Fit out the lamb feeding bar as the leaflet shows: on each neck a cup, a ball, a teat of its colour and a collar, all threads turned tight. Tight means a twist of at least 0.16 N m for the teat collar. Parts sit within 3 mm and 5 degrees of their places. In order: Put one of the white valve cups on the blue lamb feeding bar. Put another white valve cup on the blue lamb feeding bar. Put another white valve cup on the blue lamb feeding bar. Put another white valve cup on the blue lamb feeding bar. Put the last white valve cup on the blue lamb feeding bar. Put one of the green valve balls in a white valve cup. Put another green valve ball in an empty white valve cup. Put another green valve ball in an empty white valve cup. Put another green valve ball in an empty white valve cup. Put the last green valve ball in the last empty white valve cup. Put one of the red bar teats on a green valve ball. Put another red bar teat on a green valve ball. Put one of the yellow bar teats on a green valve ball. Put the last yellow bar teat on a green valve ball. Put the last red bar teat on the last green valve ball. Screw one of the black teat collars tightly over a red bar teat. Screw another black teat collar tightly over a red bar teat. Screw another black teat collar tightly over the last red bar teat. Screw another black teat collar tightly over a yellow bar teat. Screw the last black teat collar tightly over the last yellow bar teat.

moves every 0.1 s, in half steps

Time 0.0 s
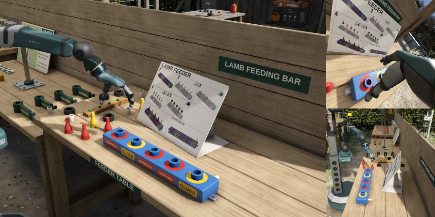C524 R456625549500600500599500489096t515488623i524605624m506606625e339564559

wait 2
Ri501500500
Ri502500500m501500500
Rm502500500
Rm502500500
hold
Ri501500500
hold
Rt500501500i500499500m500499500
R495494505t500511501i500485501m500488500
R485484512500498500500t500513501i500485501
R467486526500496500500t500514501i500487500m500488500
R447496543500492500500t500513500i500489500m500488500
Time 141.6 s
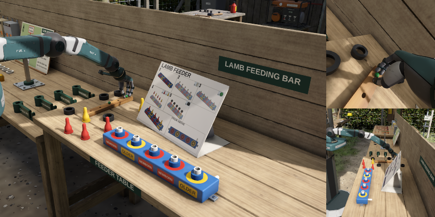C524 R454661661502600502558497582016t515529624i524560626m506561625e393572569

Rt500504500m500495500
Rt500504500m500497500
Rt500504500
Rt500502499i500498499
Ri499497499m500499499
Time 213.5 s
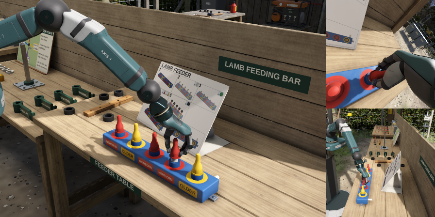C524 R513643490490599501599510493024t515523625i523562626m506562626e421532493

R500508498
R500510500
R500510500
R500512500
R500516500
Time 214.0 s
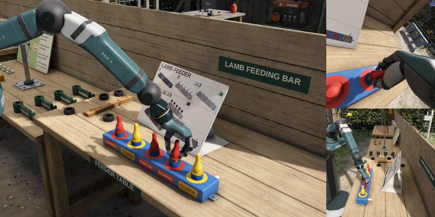C524 R513645490490599500599510493024t514523625i523562626m506562626e422534493

R500516500t502515497i499494498m500491496
R498516500
R498514500
hold
R500502500500500500500
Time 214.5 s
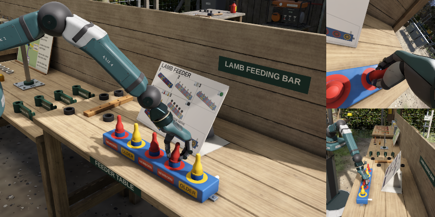C524 R513648490490599500599510493024t515522625i523562625m507561625e423535493

R500500500
hold
hold
Rt500508499i500497500m500496499
Rt499500500i500499500m500499500
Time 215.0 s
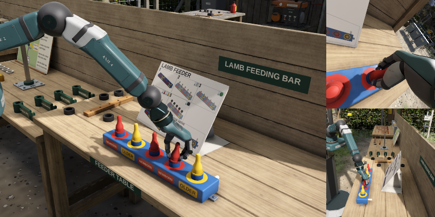C524 R513648490490599501599510493025t515522625i524562626m507561625e423535493

R500500500t500498500i500502500m500502500
Rt500496500i500505500m500504500
Rt500494500i500512500m500512500
Rt500497499i500510500
Rt500502499
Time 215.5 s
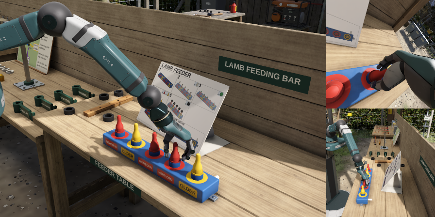C524 R513648490490599501599510493041t515516625i524573626m507573625e423535493

Ri500501500
hold
hold
R500478500t500489500i500512500m500512500
R499454504t500483500i500518500m500517500
R490430519500498500500
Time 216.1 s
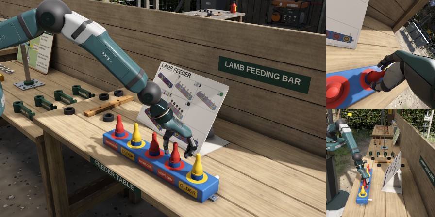C524 R513645490490599501599510493051t515514624i524580626m507580625e421532493

R478420537500494500500
R467426562500490500500
R458444582500486500500
R453464596500484500500
R450480601500482500500
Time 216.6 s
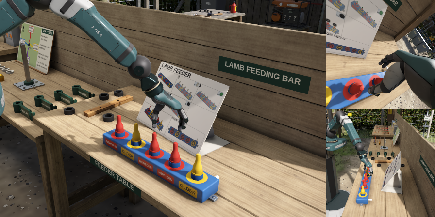C524 R504627507491600500600509503073t515502624i524591626m507591625e412516501

R448492605500480500500
R447498607500480500500
R448504605500480500500
R448508605502480498500
R448512605502480498500
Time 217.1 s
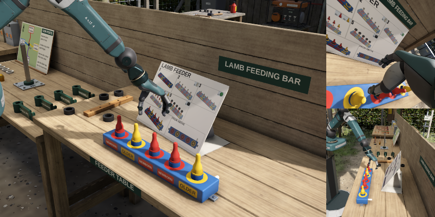C524 R490626534492600498597508521074t515502624i524591626m507591625e406510512

R447512607502478500500
R447512607500478500500
R447512607502478500500
R446512605502478498500
R446514605502478498500
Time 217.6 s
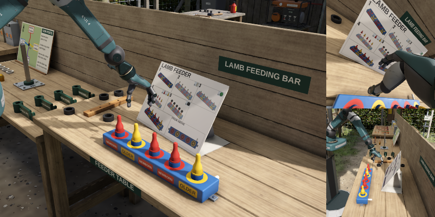C524 R477630561494600497591507540074t515502624i524591626m507591625e401509524

R446514605502478498500
R446512605502478500500
R446510605502478500500
R445512608502478498500
R445514606502478498500
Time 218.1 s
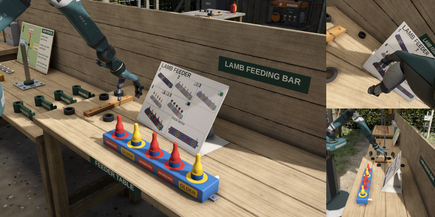C524 R463633588496600497581505558074t515502624i524591626m507591625e397512537

R446512603502480498500
R446512603502480500500
R445512606502480500500
R444512604502480498500
R444512604504480498500
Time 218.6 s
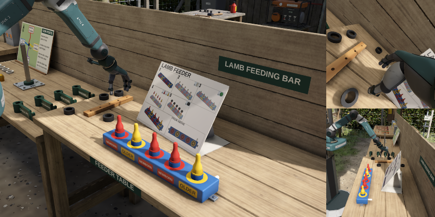C524 R449636616498600497568503573074t515502624i524591626m507591625e392518550

R444514604502482500500
R446514603502482500500
R446516603502482498500
R446520601504482498500
R446526599504484500500
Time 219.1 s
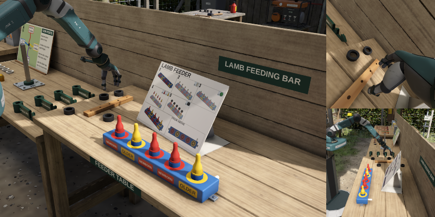C524 R435641642500600498555502584074t515502624i524591626m507591625e386529562

R448530599502486500500
R453538592502486500500
R458544582502488500500
R467548560502492500500
R479548539502494500500
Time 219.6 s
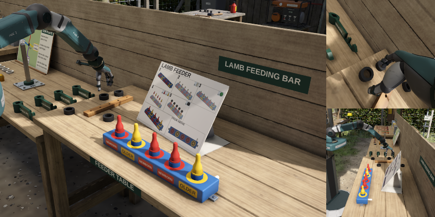C524 R424650664500600499546501589074t515502624i524591626m507591625e381548573

R488540520
R495528509
R498514502
hold
hold
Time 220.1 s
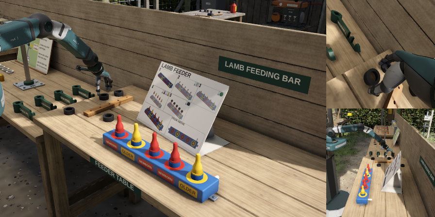C524 R422658668500600500544501590074t515502624i524591626m507591625e381555575

hold
hold
R500518500t500507500i500497500m500495500
R498534502
R500536502t500506500i500496500m500495500
R500526500t500505500i500496500m500495500
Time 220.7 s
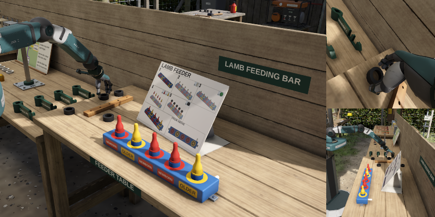C524 R422663668500600499544501590064t515508624i524588626m507586625e381560576

R500514498t500505500i500496500m500495500
Rt500505500i500496500m500495500
Rt500504500i500496500m500495500
Rt500504500i500496500m500495500
Rt500504500i500496500m500495500
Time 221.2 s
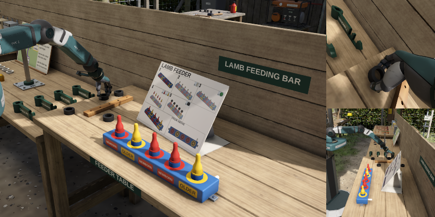C524 R422665668500600500544501590052t515514624i524582626m507579625e381561576

Rt500499500i500495500m500501500
Ri500495500m500501500
Ri500498500
Rt500506500m500496500
Rt501512499i500497499m499494499
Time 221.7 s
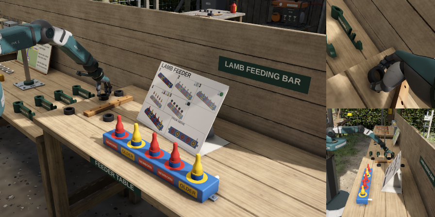C524 R422665668500600500544500590049t515514624i524578626m507578626e381561576

Rt501516498i500495499m499492498
Rt501513498i499494499
Rt500514498i499493499m500492498
hold
R500496500
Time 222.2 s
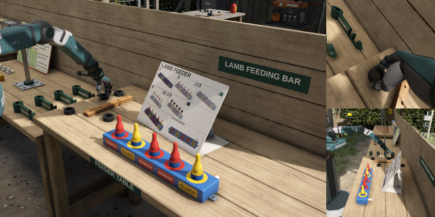C524 R422665668500600500544500590047t515516624i524578625m506577625e381561576

R502480500
R503460494
R511442474500504500500
R522434451500506500500
R532438430500510500500
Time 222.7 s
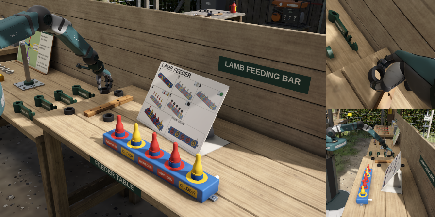C524 R425652661500600500547500588047t515516624i524578625m506577625e382548573

R538448415500512500500
R541458406500514500500
R543464404498514500500
R547470404498514500500
R546474402498516500500
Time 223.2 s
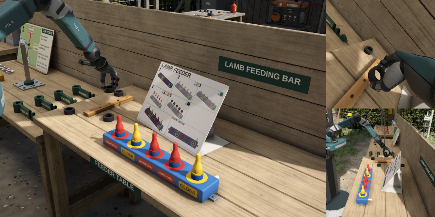C524 R436642636500600500558499582047t515516624i524578625m506577625e386528561

R546476400498516500500
R546476400498518500500
R546478400498518500500
R546480400498518500500
R548480399500518500500
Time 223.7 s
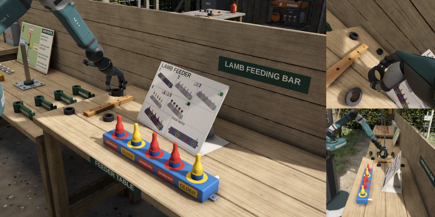C524 R446637613500600500569500572047t515516624i524578625m506577625e391516549

R548480399500520500500
R548480399498520500500
R546480398498520500500
R546478398500520500500
R546478398500522500500
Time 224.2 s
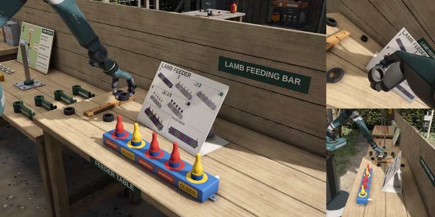C524 R458631586500600500581500558047t515516624i524578625m506577625e394508535

R546480398498522500500
R546480398498522500500
R548478399498522500500
R546480398498522500500
R546480398500522500500
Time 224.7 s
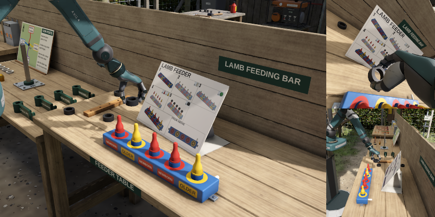C524 R471625558500600500592500539047t515516624i524578625m506577625e396504523

R546480398500522500500
R546482396498522500500
R546482396498522500500
R546486396500520498500
R546490396500520498500
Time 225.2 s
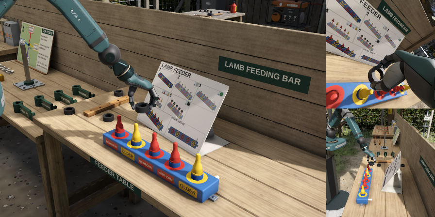C524 R483621531500600500598500520047t515516624i524578625m506577625e398502511

R546496396500520500500
R544504398500520500500
R537520411500518500500
R530534430500514500500
R519550455t499513498m501492498
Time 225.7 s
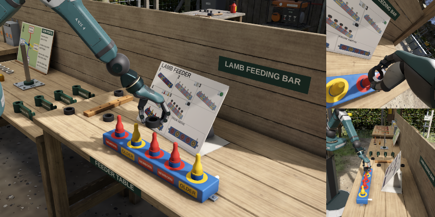C524 R493626509499600500600501504047t515516624i524578625m506577625e404507502

R509562477
R503564490500500498500
R500558496
R500544498
R500530500500500500500
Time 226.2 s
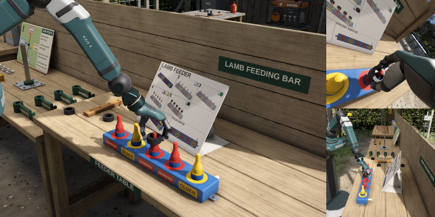C524 R494640508500600500600500503047t514515624i524577625m507577625e412516501

R500514500
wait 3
Rt501514498
hold
hold
R500502500
R500506500
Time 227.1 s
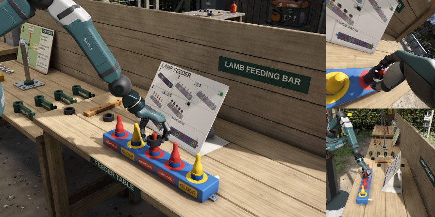C524 R494642508500600500600500503047t514516624i524577625m507577625e413518501

R500510502
R500510502
R500510500t502514498m499492498
R500510500
R500510500
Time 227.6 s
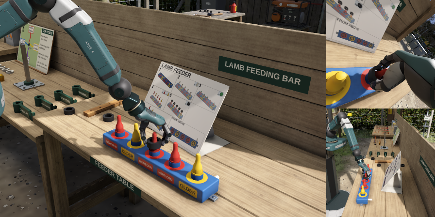C524 R494644508500600500600500503047t515515624i524577625m506577625e414520502

R500510500
R500510500
R500510500
R500510500
R500510500
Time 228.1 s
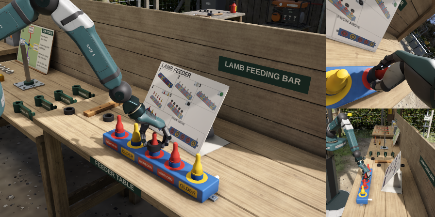C524 R494647508500600500600500503047t516515624i524577625m506577625e416521502

R500510500
R498510500
R500508500
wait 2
R498504500t500510499i499495500m500495500
R496504500t500504500i500498500m500498500
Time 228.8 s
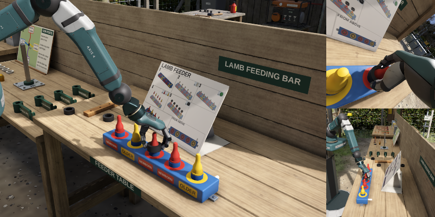C524 R494648508500600500600500503047t516515624i523578625m506577625e416523502

R494506501t500499500i500501500m500501500
R492506499t500497500i500503500m500503500
R488502497t500495500i500505500m500504500
R485498494t500494500i500506500m500506500
R488500481500504500500i500505500m500505500
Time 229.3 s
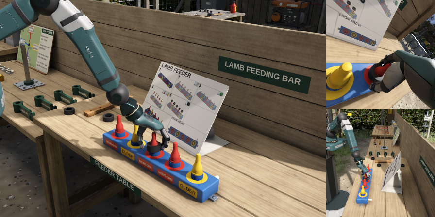C524 R492649507500600500600500503061t516510624i524586625m506585625e416522501

R490500467500508500500t499497500m500504500
R483500462500508500500m500501500
R480500466500506500500i500499500m500499500
R506500481
R538500495i500498500
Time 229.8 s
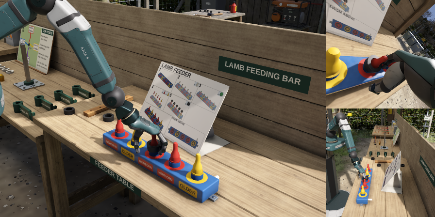C524 R491649500500600500600500498064t515508624i524587625m506586625e415521498

R557500505i500498500
R554500513500498500500
R523500525500494500500
R492500533500494500500
R485500540500492500500t503502500
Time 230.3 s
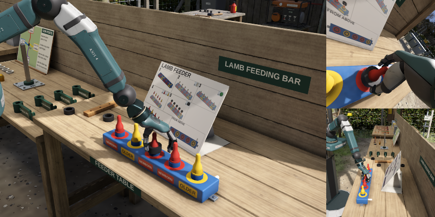C524 R497649505500600500600500502065t511506624i524585625m506586625e418525500

R495500545500492500500t505503501
R510500545500492500500
R517500538500494498500t505506501
R493500525t503508500
R461500513500498500500t501508500
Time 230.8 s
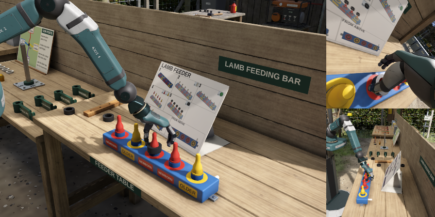C524 R498649514500600500600500507063t517507625i524585625m506586625e418525504

R442498507500498500500t499503500
R446498505t498499500
R479500493500502500500t498498500
R511502478500504502500
R518502464500508502500m499495500
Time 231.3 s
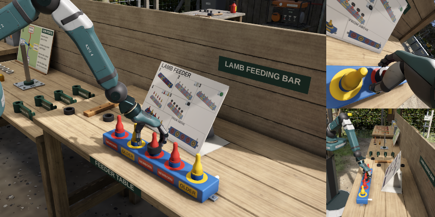C524 R490649513500600500600500507063t516509625i524585625m507589625e415521504

R510502454500510500500m499495500
R502502451500510500500m498494500
R494502452500508500500
R482502456500508502500m499495499
R477500463500508502500i499495500m501500500
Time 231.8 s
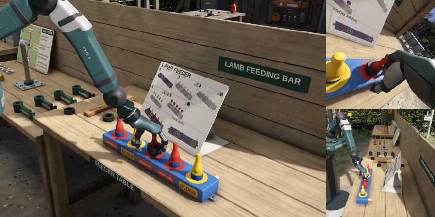C524 R490649501500600500600500499063t515509625i524591625m506583625e415521499

R503500477500504500500i499493500m501502500
R535500494i499492500
R555502505500498500500m500502500
R554502513500496500500i500501500
R525500523500496500500
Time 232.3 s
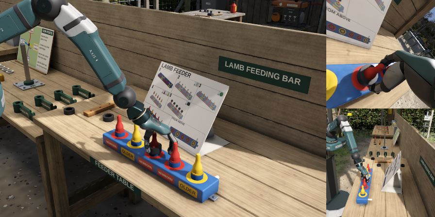C524 R499649502500600500600500499063t514506624i523584625m506585625e418525498

R492500531500494500500
R485498540500492498500
R495498545500492498500t505503500
R512500545500492500500
R517500538500494500500t505506500
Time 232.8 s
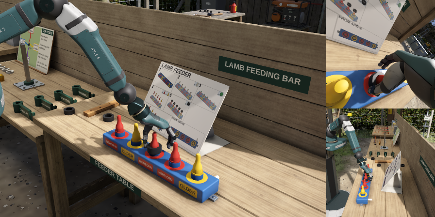C524 R498649512500600499600500507068t516503624i523585625m506585625e418525503

R493500525t503509500
R461500511500498500500
R442498507t500504500
R446498505t498499500
R479500493500502500500
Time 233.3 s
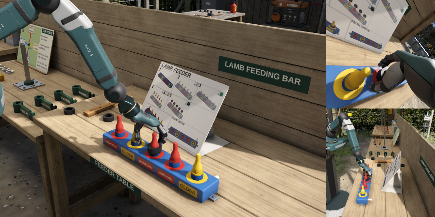C524 R488649515500600500600500508062t517510624i523585625m507590626e415521505

R511502478500504500500
R518502464500508500500t499498500m499495499
R510502454500510502500m499494499
R502500451500510502500
R494500452500508500500m499494500
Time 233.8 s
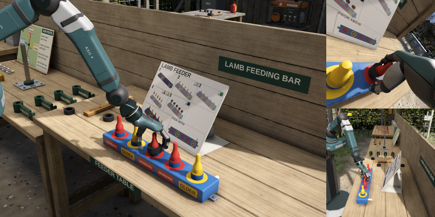C524 R492649505500600500600500501064t515508624i524589625m507586625e416522501

R482500456500508500500m499495500
R477500463500506500500m500499500
R503500477500504500500i500493501m500502501
R531500492i500493501
R532502498m500502500
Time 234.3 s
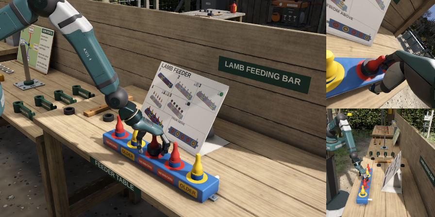C524 R493649500500600500600500498061t515508624i524584626m506585626e416522498

Ri500501500
hold
R500498500
R504500501
R525500507500498500500
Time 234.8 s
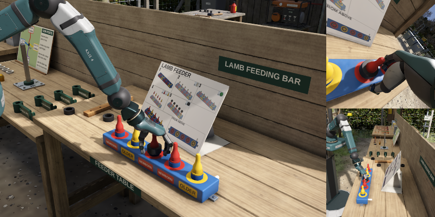C524 R494650500500600500600500498062t515508624i524585626m506585625e417523498

R542500515500496500500
R521502524500496500500
R492500533500494500500
R485500542500492500500t503502501
R495500545500492500500t504503501
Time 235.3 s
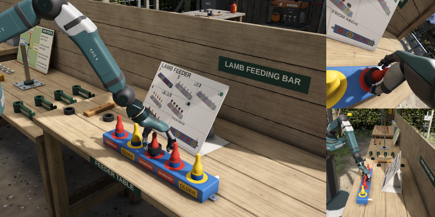C524 R497650508500600500600500504066t512504624i524585626m506585625e418525501

R511500543500492500500t505505501
R517500538500494500500t505507501
R493500525t503509501
R461500513500498498500t501509500
R442500507t499503500
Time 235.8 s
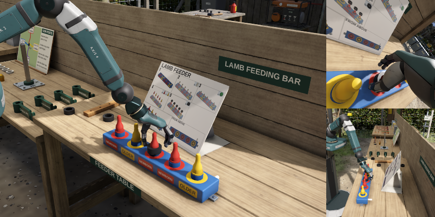C524 R493650514500600500600500508059t518511625i524585626m506585625e417524505

R446500505500498500500t498499499
R479500493500502500500t498497500
R511502478500506502500
R518502464500508502500m499496500
R510502454500508500500m499495500
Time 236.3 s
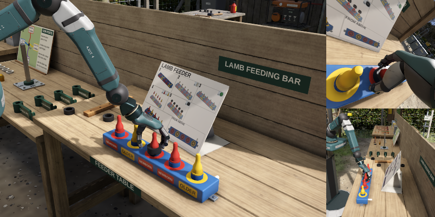C524 R491650510500600500600500505064t516508625i524585626m507589625e416522503

R502502451500508500500m499495500
R494502452500510500500m499494500
R482502456500508502500
R479500462500506502500i499495500m500501500
R503500477500504500500
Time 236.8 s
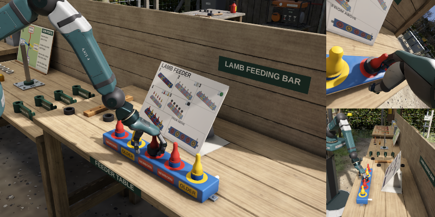C524 R489650500500600500600500498063t516508625i524588625m506584625e416521498

R535502494i499493500
R555502505500498500500i500497500
R554500513i500501500
R523500523500496500500
R492500531500494500500
